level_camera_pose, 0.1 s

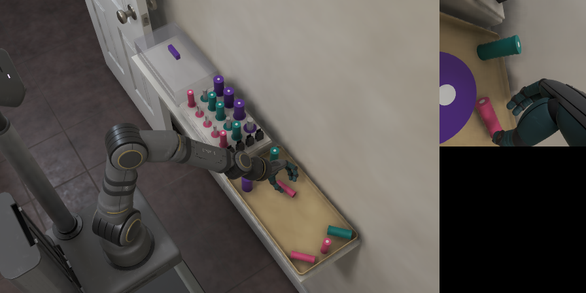R 136 1302 725, 42 86 -29, 67 -8 73, 36, tips 13 15 105, 18 63 105, 3 63 105. Base. Camera 1347, -4 83 55, 100 4 0
R534826431542586471567492573036t500500500i500500500m500500500 B500500500

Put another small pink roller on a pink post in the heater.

R533830432541586471567493574024t500507500i500495500m500495500
